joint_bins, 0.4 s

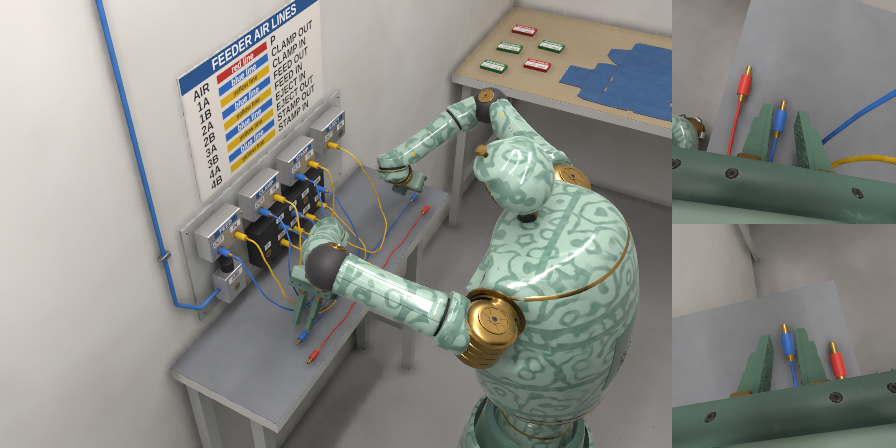R joints 120 39 -129 99 -141 117 -72, 526 -370 53, -2 -64 -77, -100 1 2, 24. L joints 121 14 -129 90 -123 115 -59, 529 213 53, -1 63 -77, 100 1 -1, 24. Torso joints 228. Base. Camera -121 1106 1311, 40 -64 -66, -86 -51 -3

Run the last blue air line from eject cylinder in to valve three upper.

120 127 129 125 126 124 132 55 118 128 131 124 120 129 129 55 130 128 128 128
